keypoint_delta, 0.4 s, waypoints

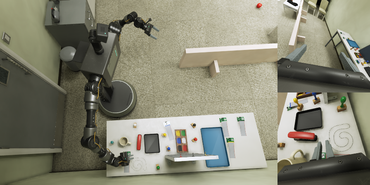R -90 1651 -77, 64 75 14, 17 3 -98, 13. L 150 1425 1054, 85 41 -33, -24 -26 -94, 110. Base. Camera 1754, -2 95 31, 100 2 0

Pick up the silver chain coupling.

R502541505508502473498500472 L500500501 B500500500
